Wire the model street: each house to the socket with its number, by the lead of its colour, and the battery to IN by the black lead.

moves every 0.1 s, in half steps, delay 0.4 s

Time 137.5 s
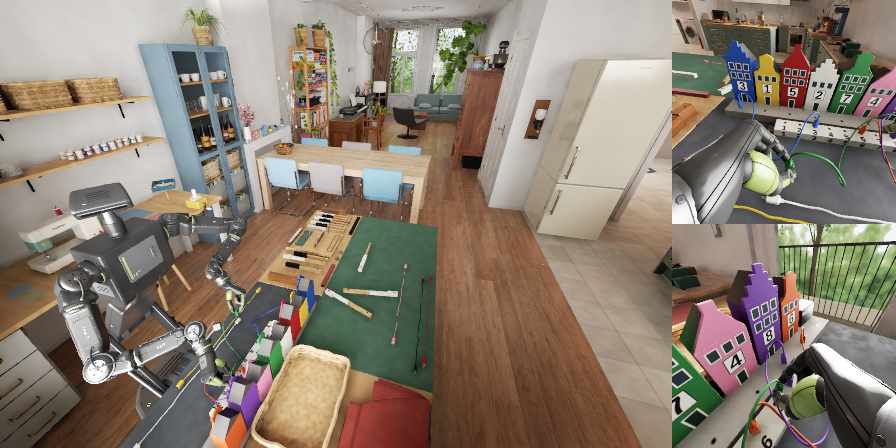C531 R399754404561579502503500400001t515535624i517558625m507545562r490543556l478542551e299723398 L385747479507579439401500488002t516466624i517443625m507455562r490457556l478458550e365694580

hold
hold
R496498498 L496496498
hold
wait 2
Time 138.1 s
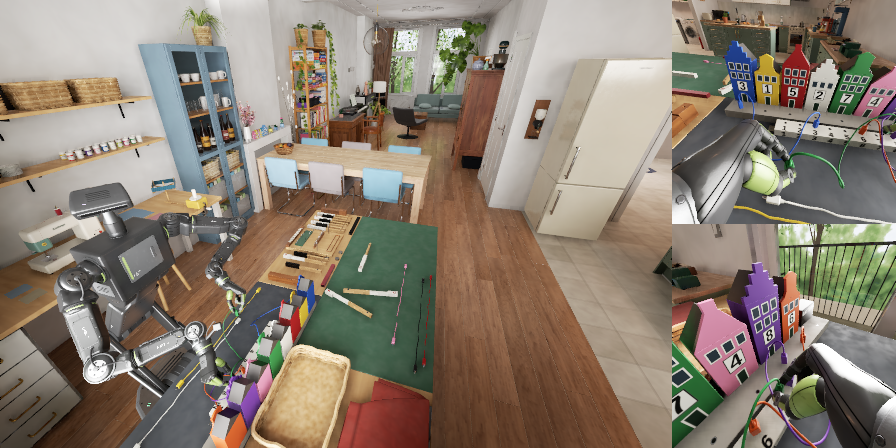C531 R399754404561579502503500400002t515535624i516558625m507545562r490543556l478542551e299723398 L385747479507579439401500488002t516466624i517443625m507455562r490457556l478458550e365694580

R497506502
R497512502501500502500
R499510506
R505502509t501512496i502490496
R507498512
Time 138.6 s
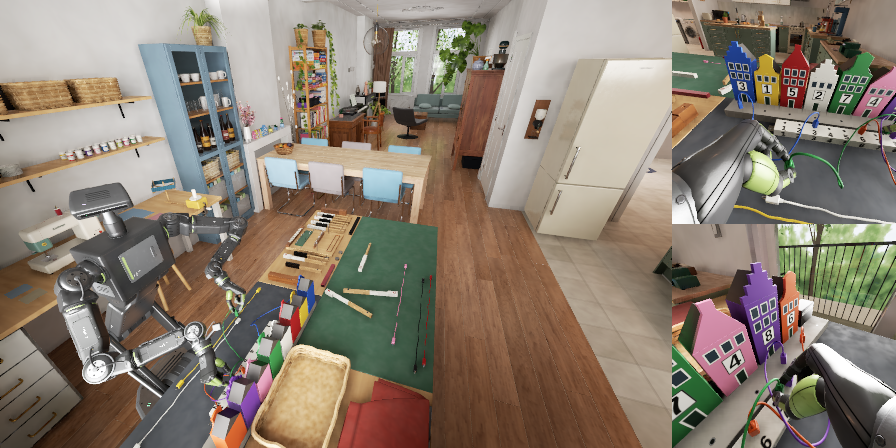C531 R399754403561579502503500400002t515535624i516558625m507545562r490543556l478542551e299723398 L385747479507579439401500488002t516466624i517443625m507455562r490457556l478458550e365694579

R509496511
R505496506
Lt502489496i501511496
hold
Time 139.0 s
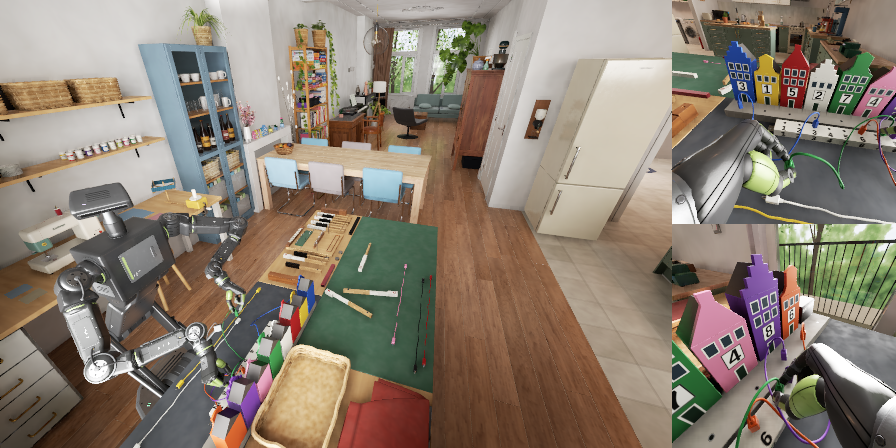C531 R399756404561579503503501400002t515535624i516558625m507545562r490543556l478542551e299724399 L385747479507579439401500488002t516466624i517443625m507455562r490457556l478458550e365694579

hold
hold
R498498501497500500500
R500498503496500498500
